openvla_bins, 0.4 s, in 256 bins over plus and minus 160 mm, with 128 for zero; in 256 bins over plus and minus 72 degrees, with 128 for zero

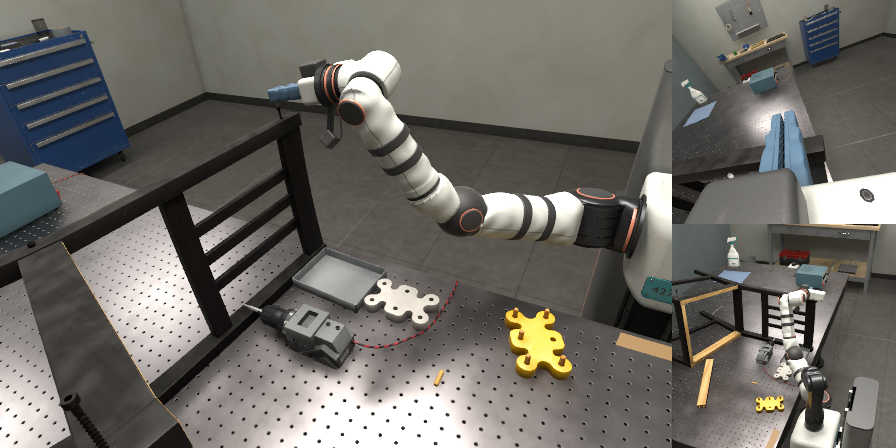R -107 -235 806, -80 -6 59, 54 -50 68, 3. Camera 627, -10 -82 -56

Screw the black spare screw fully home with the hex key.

128 128 128 127 121 124 0
